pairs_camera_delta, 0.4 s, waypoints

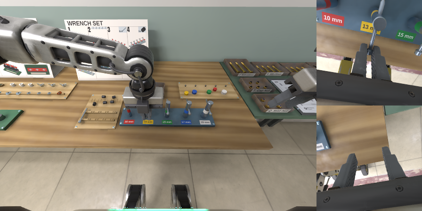R 378 -6 349, 0 47 88, 100 1 0, 44. L -42 39 416, 0 65 76, 100 1 -1, 9. Base. Head 0 50. Camera 429, 0 -64 -77

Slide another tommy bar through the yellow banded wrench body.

R: position x=+0 y=+0 z=+0 rotation rx=+0.1 ry=+0.5 rz=+0.4 | L: position x=+0 y=-8 z=+7 rotation rx=+0.3 ry=-0.3 rz=-0.4 grip=-9 | base forward=+0 left=+0 turn_left=+0.0
